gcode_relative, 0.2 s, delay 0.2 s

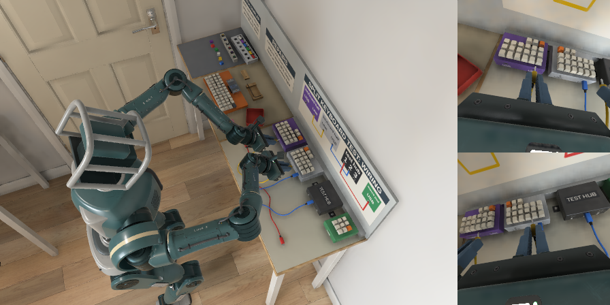R 643 -39 94, 77 -2 -64, -2 -100 0, 9. L 651 105 79, 77 -2 -64, -3 -100 -1, 10. Base. Camera 181 -660 1406, 18 50 -85, 92 -39 -3

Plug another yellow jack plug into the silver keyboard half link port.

T1 G91 G1 X-0.8 Y0.4 Z-0.3 A0.0 B0.0 C0.0 S0.0
T2 G91 G1 X0.4 Y-0.4 Z0.1 A0.0 B0.0 C0.0 S0.3
